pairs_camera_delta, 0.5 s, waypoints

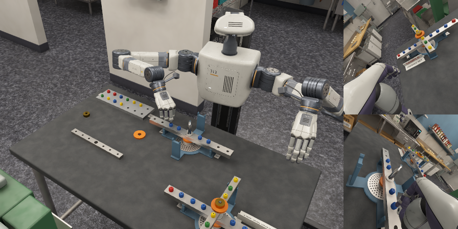R -7 26 1408, 6 87 48, 44 41 -80, 0, tips 21 44 81, 17 48 125, 6 44 74, -10 40 66, -22 38 60. L 429 117 1099, -2 79 61, 41 -55 73, 96, tips 15 12 123, 21 -106 124, 4 -106 125, -13 -107 122, -28 -104 102. Base. Camera 971, 2 -79 -61

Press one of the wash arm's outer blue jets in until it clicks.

R: position x=-4 y=+25 z=+21 rotation rx=-0.1 ry=+0.1 rz=-0.1 thumb thumb_x=+0 thumb_y=+0 thumb_z=+0 index index_x=+1 index_y=+0 index_z=+0 middle middle_x=+0 middle_y=+0 middle_z=+0 ring ring_x=+0 ring_y=+0 ring_z=+0 little little_x=+0 little_y=+0 little_z=+0 | L: position x=+3 y=-2 z=+3 rotation rx=-0.2 ry=-0.1 rz=+0.1 | base forward=+0 left=+0 turn_left=+0.0
